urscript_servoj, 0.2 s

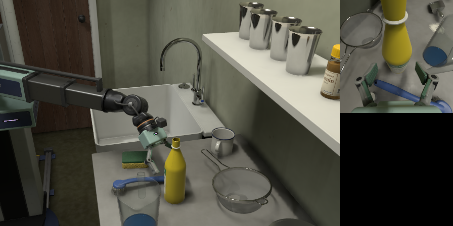R joints -55 89 125 125 -32 -47 44, 619 655 104, 71 33 -63, 41 -91 -1, 90. Torso joints 676. Base. Camera 1453 413 770, -84 24 -48, 27 96 2
servoj([-0.9574, 1.5583, 0.125, 0.125, -0.5614, -0.8221, 0.7624])
rq_move(17)
set_torso([0.676])
set_base([0.000, 0.000, 0.0000])

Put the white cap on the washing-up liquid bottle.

servoj([-0.9946, 1.6106, 0.129, 0.128, -0.4369, -1.0557, 0.7951])
